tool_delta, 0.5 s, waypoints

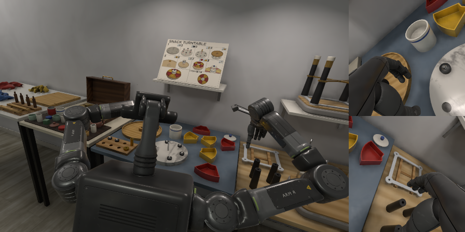R 398 400 762, 0 100 0, 56 0 83, 96, tips 15 -12 123, 21 106 124, 4 106 125, -13 107 122, -28 104 102. L -89 499 985, 0 100 1, -36 1 -93, 55, tips 15 -12 125, 24 -82 126, 6 -81 126, -10 -41 63, -22 -40 58. Base. Camera 594, 3 37 93, 100 -8 0

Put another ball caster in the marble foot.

R500500500t500500500 L320575520499500500501t500500500i500500500m500500500r500501502l500500500 B500500500
